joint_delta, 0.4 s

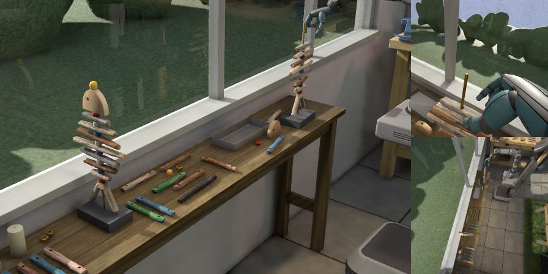R joints -24 3 -24 93 39 50 -9, 517 124 388, -4 53 -85, 100 7 0, 23, tips 13 14 105, 13 64 105, 6 36 61. Torso joints 518. Base. Camera -600 2101 957, 59 -69 -42, -76 -65 0

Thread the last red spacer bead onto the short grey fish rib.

R461382620605268391814501t500500500i500500500m500500502 B500500500
